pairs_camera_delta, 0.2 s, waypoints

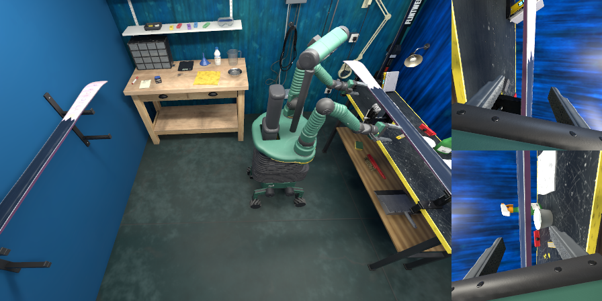R 1068 -106 1306, 98 13 15, -19 77 60, 82. L 1064 -478 1613, 98 10 16, 19 -46 -87, 82. Base. Camera 1176, -5 -64 -77

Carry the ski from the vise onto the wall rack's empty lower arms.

R: position x=+2 y=+3 z=-1 rotation rx=+1.4 ry=+1.8 rz=-1.0 grip=-4 | L: position x=+2 y=-1 z=+4 rotation rx=-1.6 ry=+1.2 rz=-1.5 grip=-4 | base forward=+0 left=+0 turn_left=+0.0
